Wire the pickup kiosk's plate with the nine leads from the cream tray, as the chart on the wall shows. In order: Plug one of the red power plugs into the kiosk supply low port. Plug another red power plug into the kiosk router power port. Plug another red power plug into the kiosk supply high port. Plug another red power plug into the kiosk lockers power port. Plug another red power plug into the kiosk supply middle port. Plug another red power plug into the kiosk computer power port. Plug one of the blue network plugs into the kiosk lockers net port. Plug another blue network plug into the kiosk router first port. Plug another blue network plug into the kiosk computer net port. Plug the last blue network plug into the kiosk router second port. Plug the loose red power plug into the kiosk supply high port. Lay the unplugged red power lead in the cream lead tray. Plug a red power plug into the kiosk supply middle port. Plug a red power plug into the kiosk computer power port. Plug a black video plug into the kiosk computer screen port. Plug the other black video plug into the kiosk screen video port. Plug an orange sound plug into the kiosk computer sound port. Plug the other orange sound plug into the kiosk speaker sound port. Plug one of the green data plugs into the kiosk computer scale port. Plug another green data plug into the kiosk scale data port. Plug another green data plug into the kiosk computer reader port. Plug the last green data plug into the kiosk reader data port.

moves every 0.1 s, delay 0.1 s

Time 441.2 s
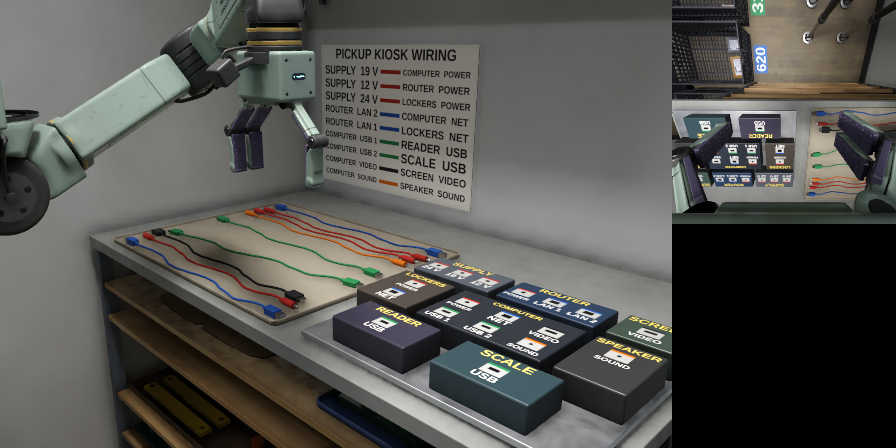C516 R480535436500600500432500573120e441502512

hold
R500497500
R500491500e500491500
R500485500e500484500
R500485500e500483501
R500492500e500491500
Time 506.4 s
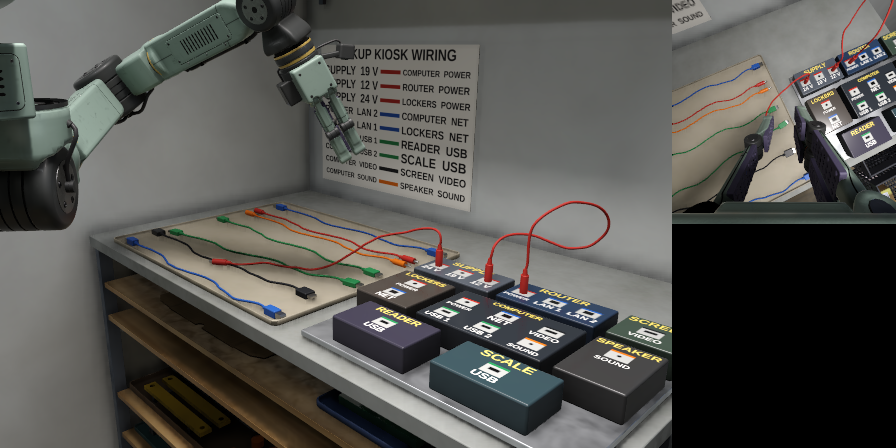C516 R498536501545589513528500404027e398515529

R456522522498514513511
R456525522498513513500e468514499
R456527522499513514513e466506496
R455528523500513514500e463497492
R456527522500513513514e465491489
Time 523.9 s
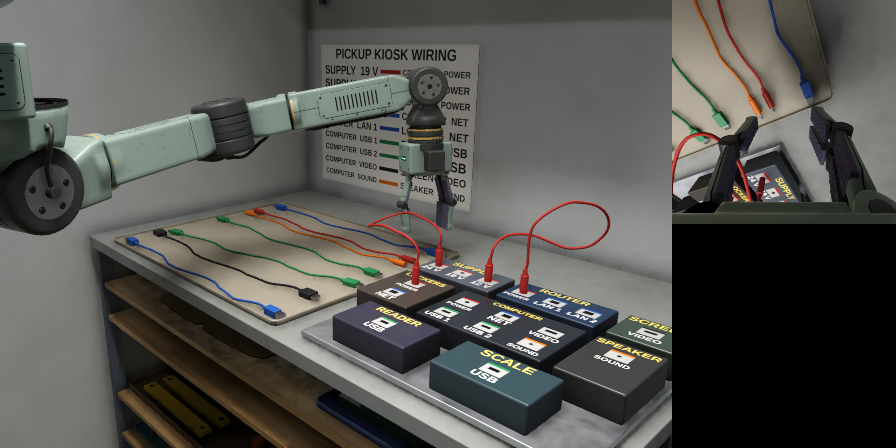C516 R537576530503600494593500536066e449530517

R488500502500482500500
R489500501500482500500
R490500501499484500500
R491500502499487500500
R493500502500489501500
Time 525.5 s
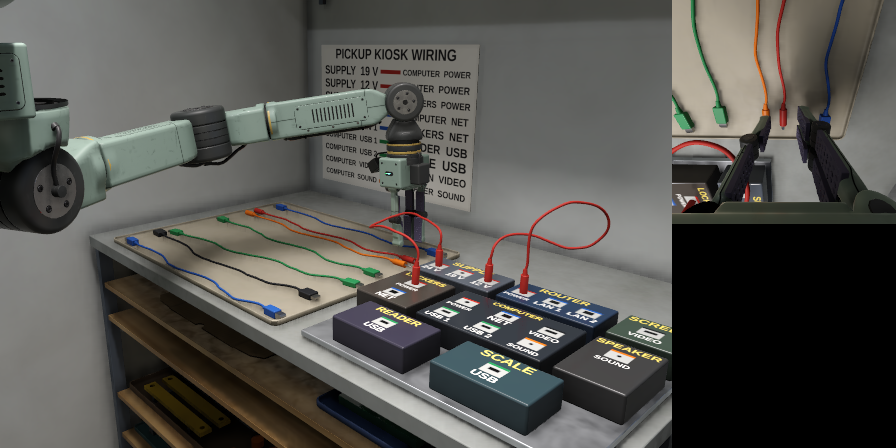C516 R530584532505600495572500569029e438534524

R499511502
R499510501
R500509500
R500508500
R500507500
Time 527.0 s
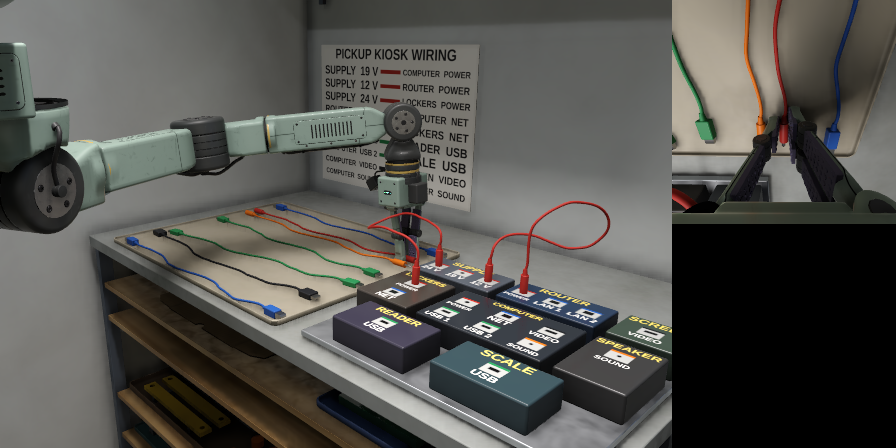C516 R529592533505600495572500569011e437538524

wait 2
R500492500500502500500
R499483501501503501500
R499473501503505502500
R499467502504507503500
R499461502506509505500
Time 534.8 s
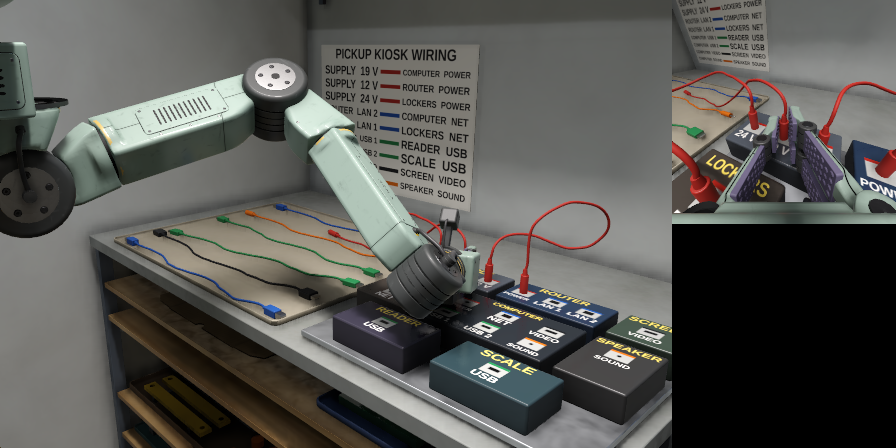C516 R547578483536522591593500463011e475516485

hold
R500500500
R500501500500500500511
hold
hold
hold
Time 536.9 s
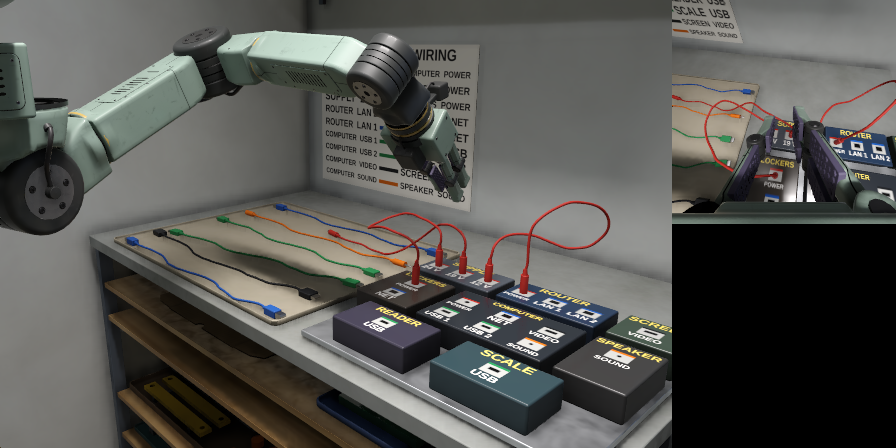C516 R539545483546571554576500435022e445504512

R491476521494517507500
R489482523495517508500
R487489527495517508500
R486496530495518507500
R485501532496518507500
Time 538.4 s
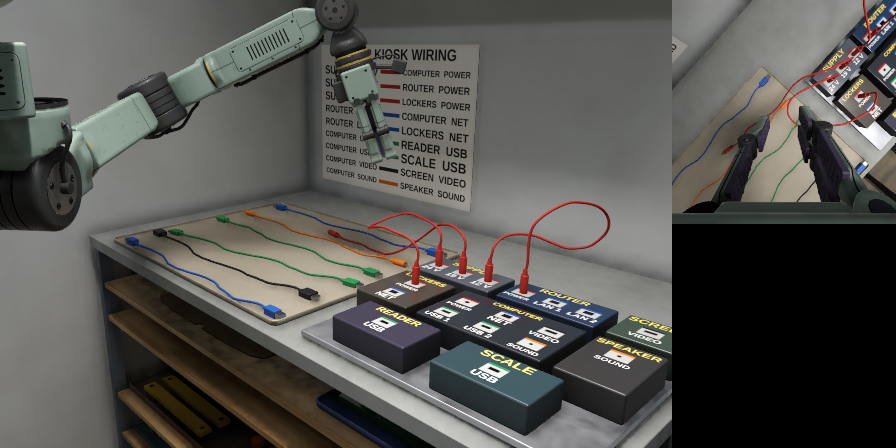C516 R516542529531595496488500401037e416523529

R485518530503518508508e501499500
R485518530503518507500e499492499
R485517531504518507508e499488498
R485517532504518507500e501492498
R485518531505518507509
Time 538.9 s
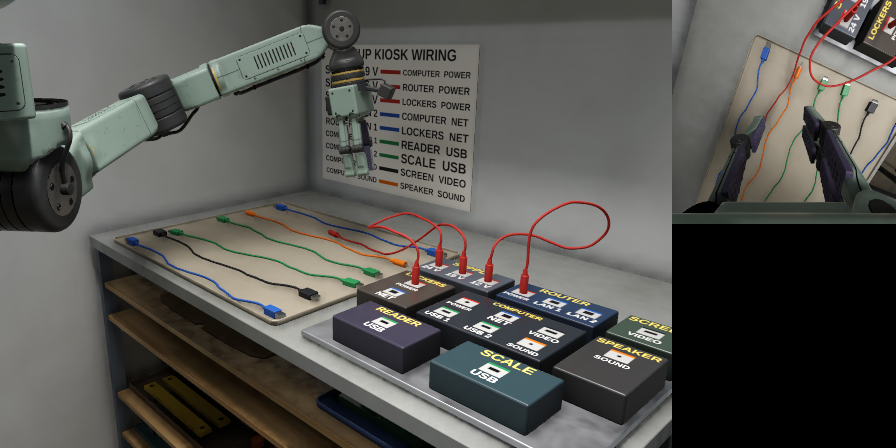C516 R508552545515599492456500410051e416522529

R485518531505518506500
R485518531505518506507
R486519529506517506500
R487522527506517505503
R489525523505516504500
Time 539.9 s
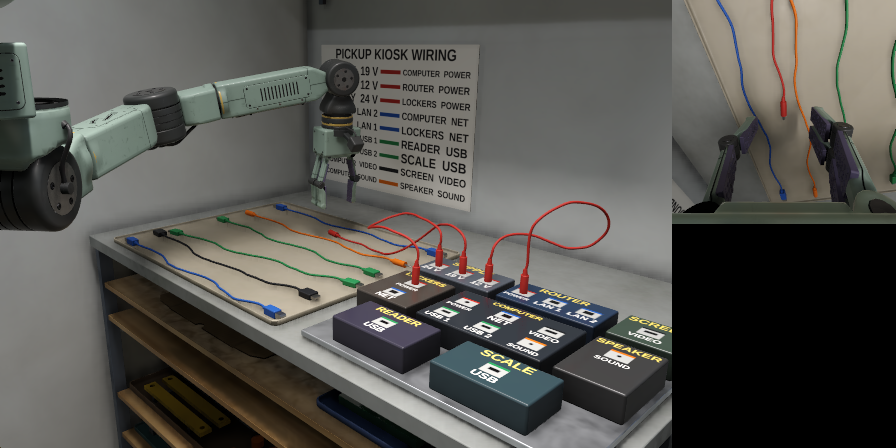C516 R496575570497600505414500449066e416527530

hold
hold
hold
R501505499500500500488
R501510498500499500472
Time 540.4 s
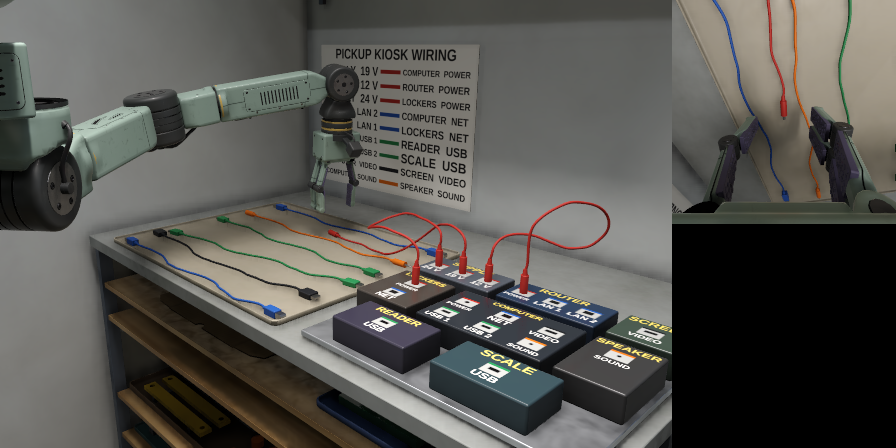C516 R495576571496600506413500450066e416528530

R502515498500498500500
R502516499500498500460
R503517498500498500500
R502516498500498500472
R501514499500498500500
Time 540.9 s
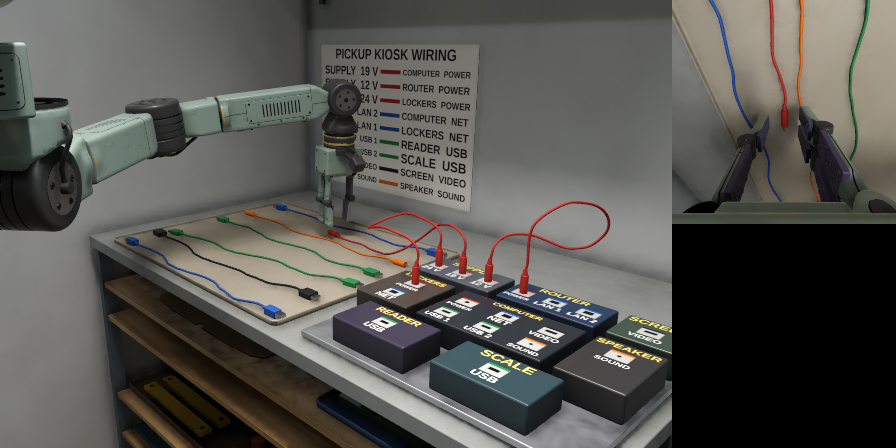C516 R497584570496600506415500447033e416531531

R500512500
R501510500
R501508500
R502506501
R503504502
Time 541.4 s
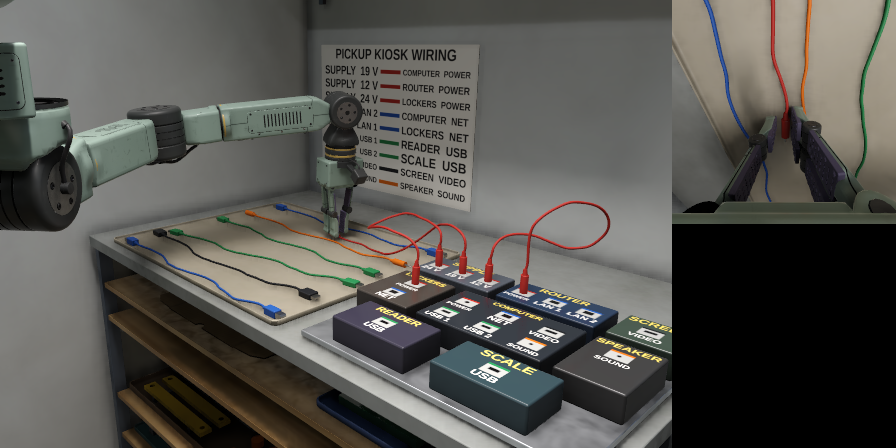C516 R497590570496600506416500446019e416534531

R503502501
R501502501
R500504500
R500505500
hold
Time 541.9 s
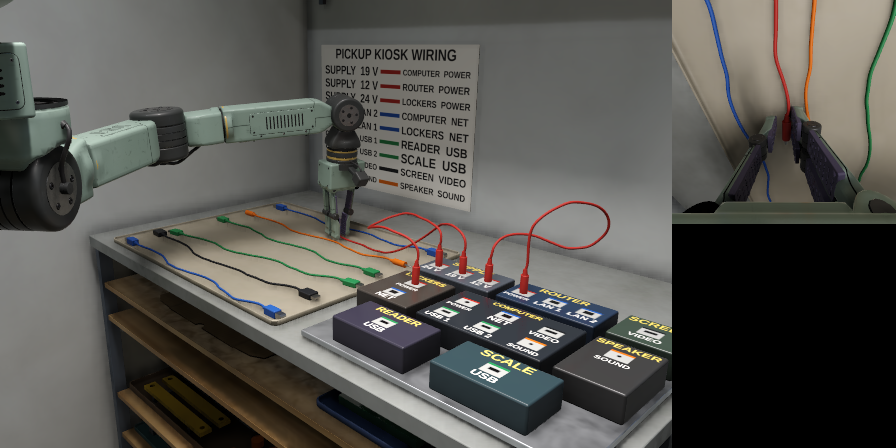C516 R498591570496600506416499446019e417535531

R500501500
R500501500500500499489
hold
hold
hold
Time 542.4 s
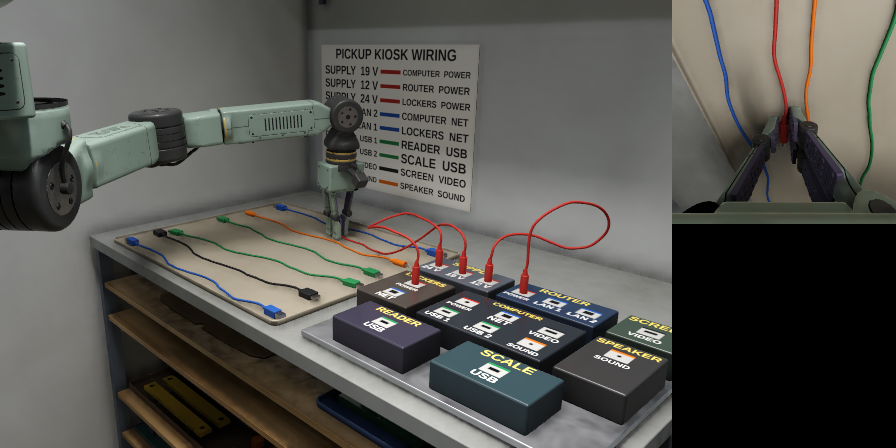C516 R498592570497600506416500446012e417536531

hold
hold
hold
R500500500500500500490
hold
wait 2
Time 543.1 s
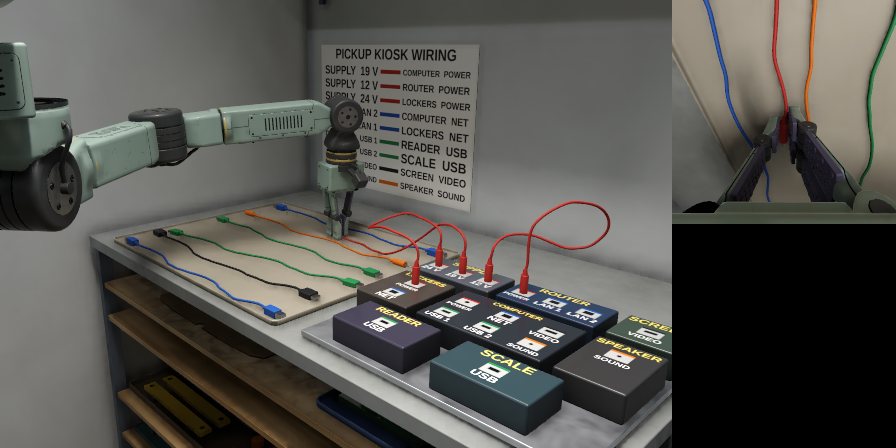C516 R498592570497600506416500446011e417536531

hold
R501493499500495500500
R501485496499491499500
R502476494497487498500
R502471493496485498500
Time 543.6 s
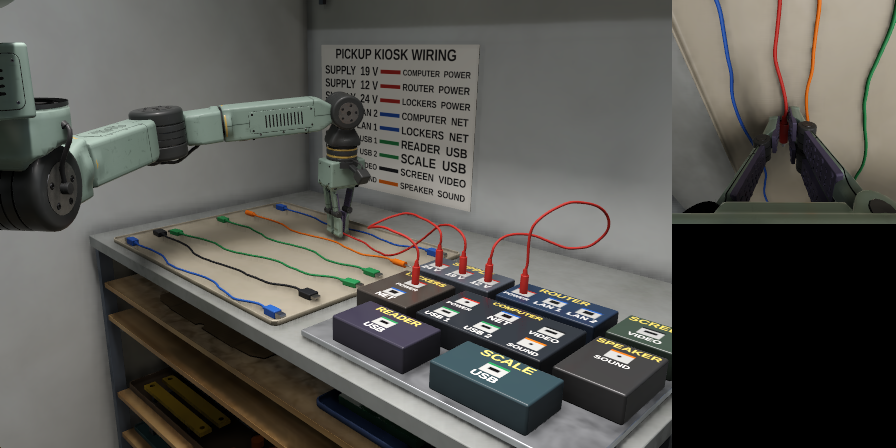C516 R498589569497600505419500441011e417534531

R503466492496483497500
R503465491496483496500
R503462490496482495500
R503460490496482494500
R503461490496483494500
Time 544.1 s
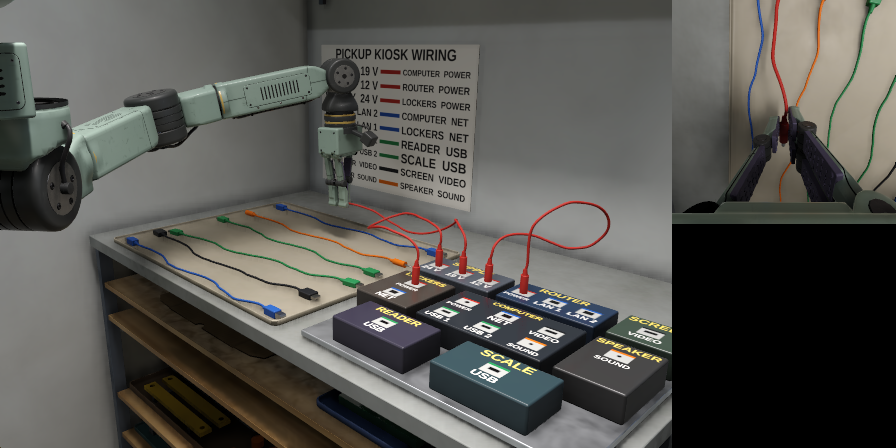C516 R500571565503600498441500419011e416527530

R504460490496483494500
R505463486496483494500
R507466481497483493500e492492500
R509471474498484493500
R511476467498484492500
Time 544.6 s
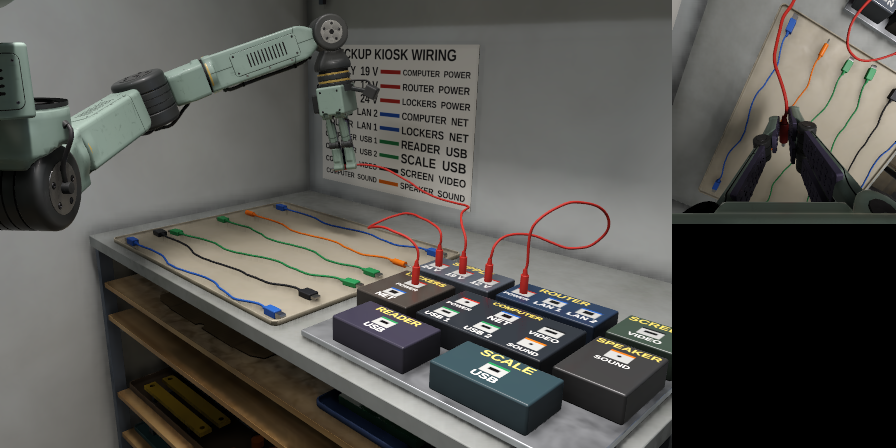C516 R502551558517599495470500405011e412520530

R514479458498485492500
R515482454498485492500
R516484452498485492500
R516485451499485491500
R516486451500486491500
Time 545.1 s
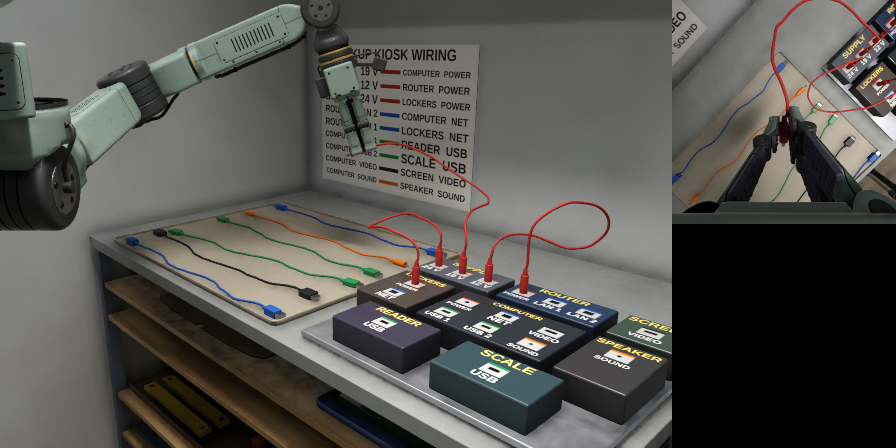C516 R510540536531595500498501400011e407516529

R516488451500487491500
R517492451500488492500
R517497450501489492500
R517500450501490492500e515490494
R516503450501491492500e518490493
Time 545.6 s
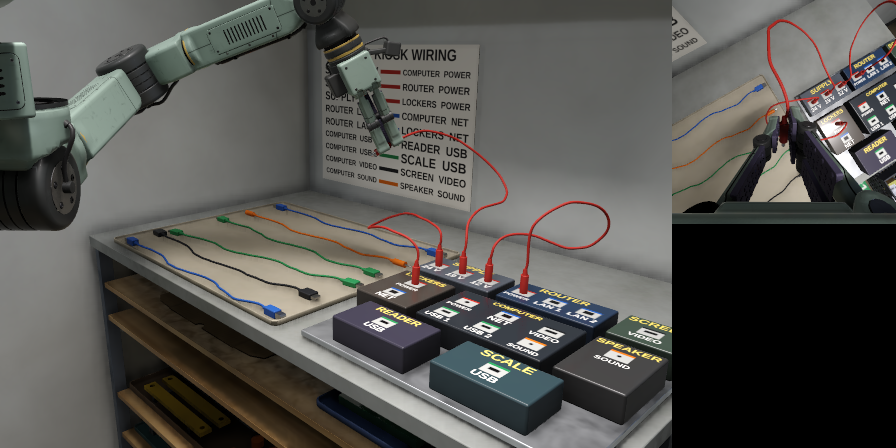C516 R519534509545589511522501403011e409510527

R516505449502491492500e523489491
R516505449503491492500e534498491
R517505448503491492500e541501489
R517506450503491492500e546506487
R515509455504491491500e543502483
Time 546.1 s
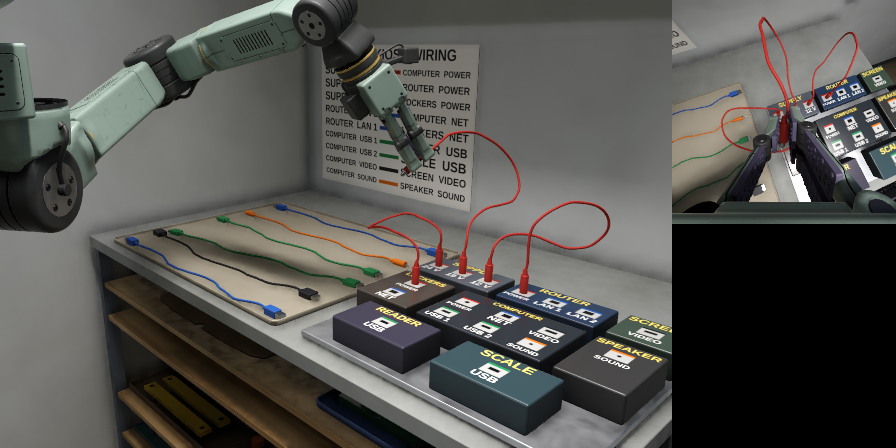C516 R528537483554581523539500408011e425507523

R513512460504491490500e536495480
R511517466506491488500e531492479
R509521473507492487500e529495480
R507526479508492486500
R506528483509492486500
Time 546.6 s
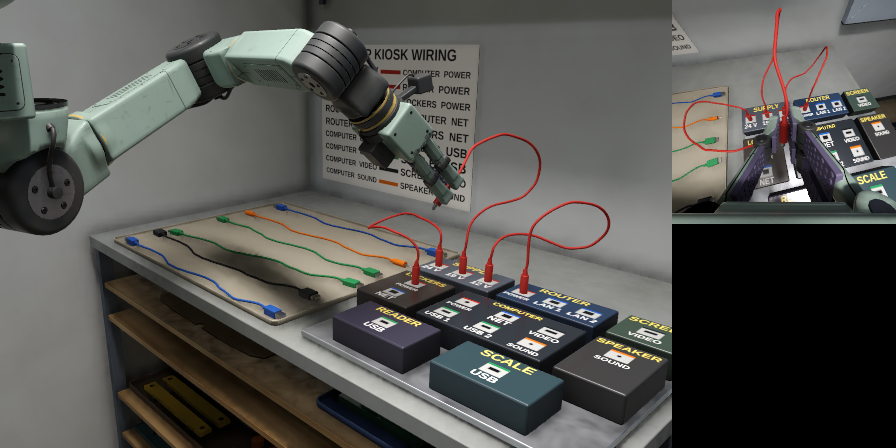C516 R535544463563566540553500415011e444505512

R505529484510492487500
R506528484510492487500
R506527486510493487500e535505466
R507525491509494489500e530507468
R507522497508496490500e523511476
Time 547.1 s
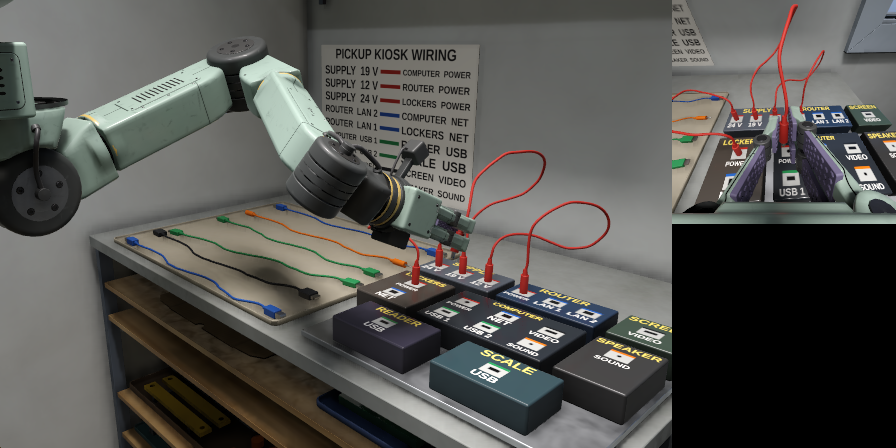C516 R538559454570540559565500424011e463507498

R508520501507498492500
R507516504506499494500
R506512505504500496500
R503507504502500498500
hold
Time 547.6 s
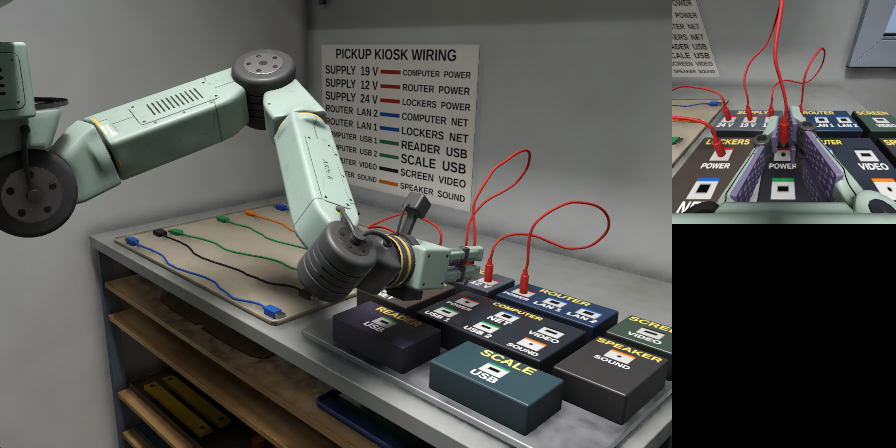C516 R542569455571523566568500427011e471513490

hold
hold
R501506500e502499496
R502511500e504499492
R501512499e504498492
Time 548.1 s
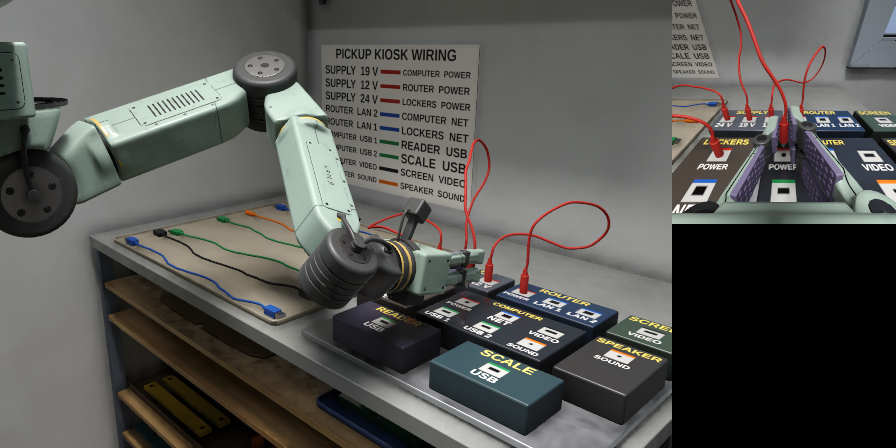C516 R542570455571522566568500427011e472513489

R500509500e503498493
R500506501e502499496
R501504501
R501504501
R500504500
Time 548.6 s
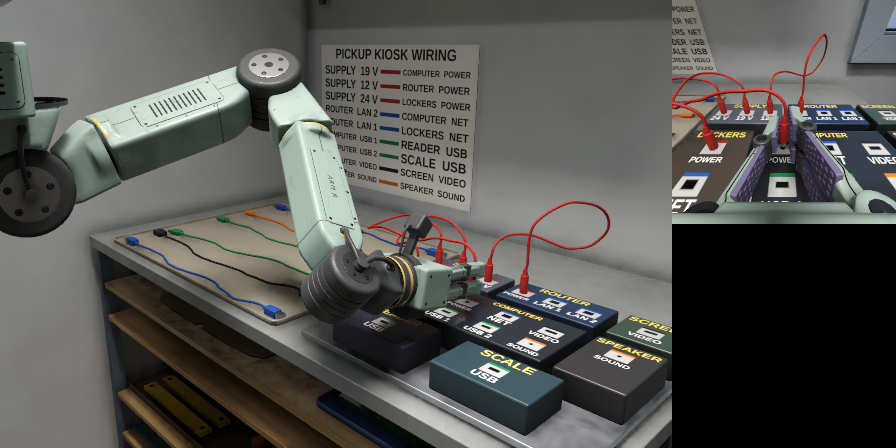C516 R543575455571522567568500427011e473513486

R499504499
R499505499
R498505498499500501500
R497504497
R496504496
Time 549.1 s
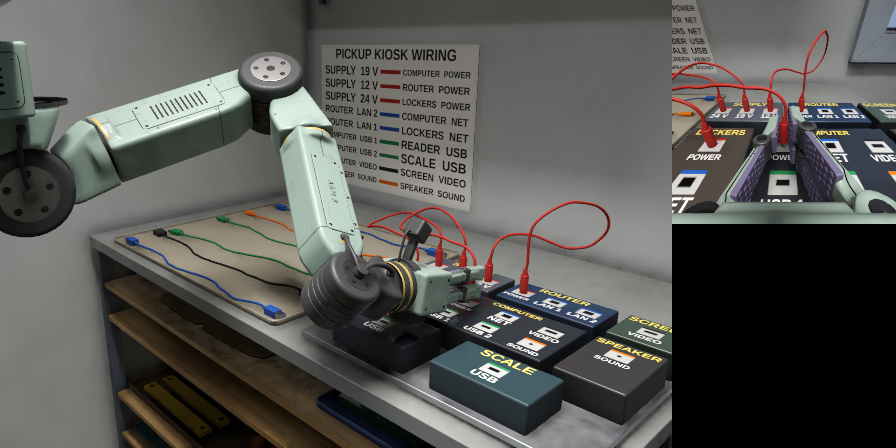C516 R543576455571521567568500427011e474514486

hold
hold
hold
R498506498
R499508498498500502500
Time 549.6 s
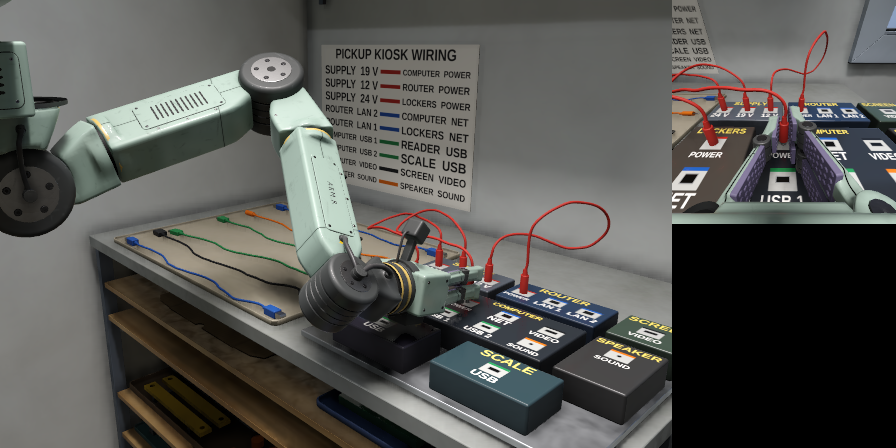C516 R542576455571521567568500427011e474514486

R499509499498500503500
R499510499498501503500
R499511499498501503500
R500513499
R500512499497500503500
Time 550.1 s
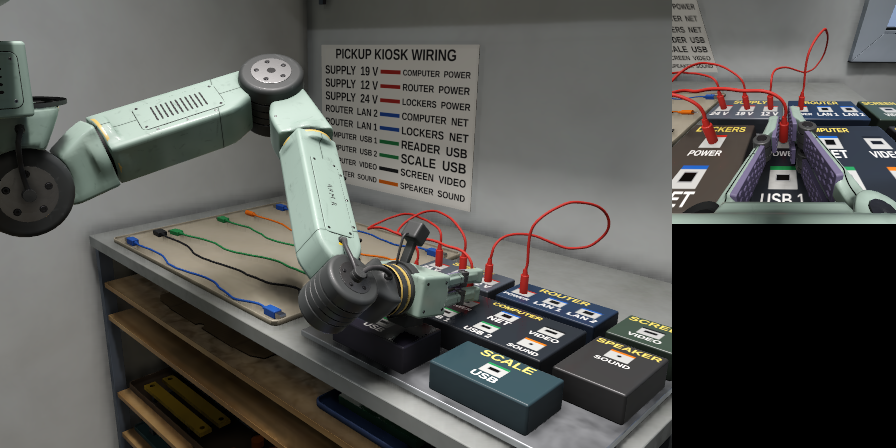C516 R542577455572522566568500427011e474515486

R500513500
hold
hold
R500508499499501503500
R500503499500501502500
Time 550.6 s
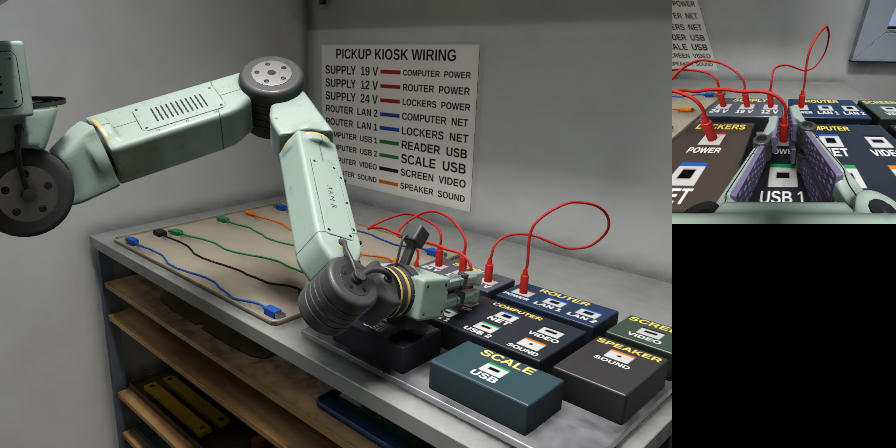C516 R542577455571521567568499427011e474516486

R500501499500500501500
R500499499500500500500
R500498499
hold
hold
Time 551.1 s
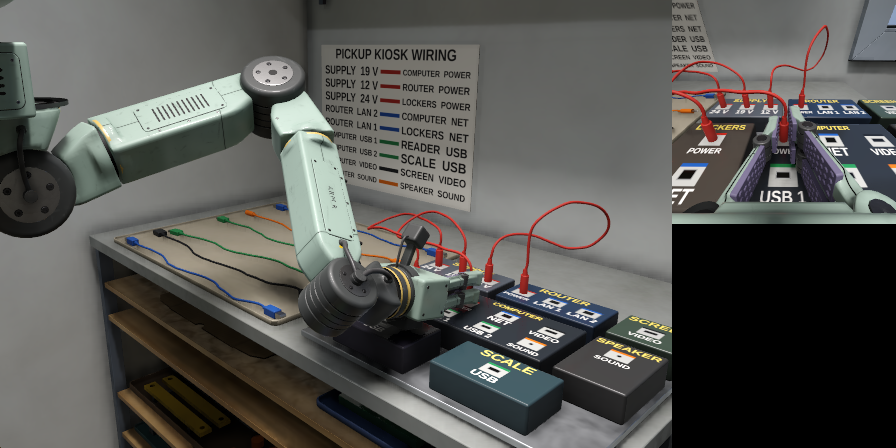C516 R542577455571521567568500427011e474515486

R500500500
R500501500500500500511
hold
hold
hold
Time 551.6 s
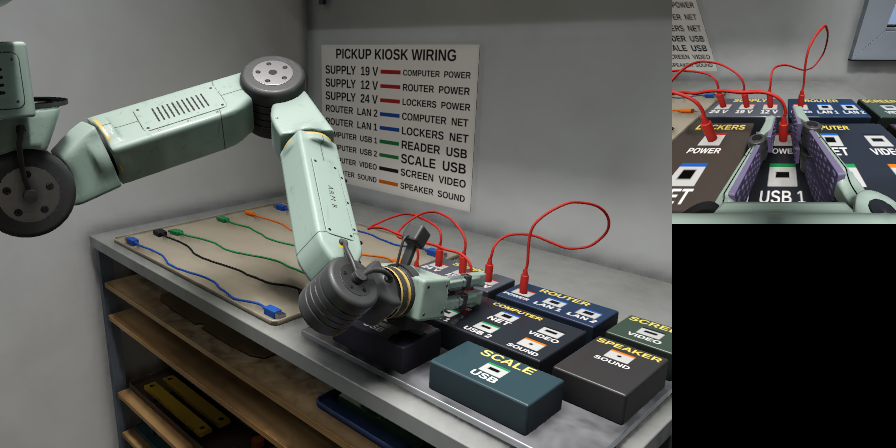C516 R542578455571522567568500427022e474515486

R499500500
R496497496498500502500
R492493493496500504500
R489488491494499507500
R488483491492498509500e490485507
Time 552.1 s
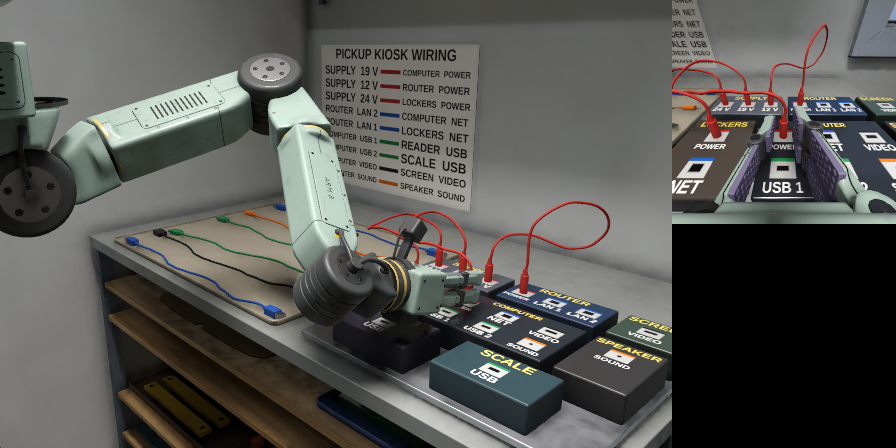C516 R540576453570527566568500427022e473514487

R489476492489497511500
R490472495488497512500
R491468498487496513500
R492467500487494513500
R491466502487492512500
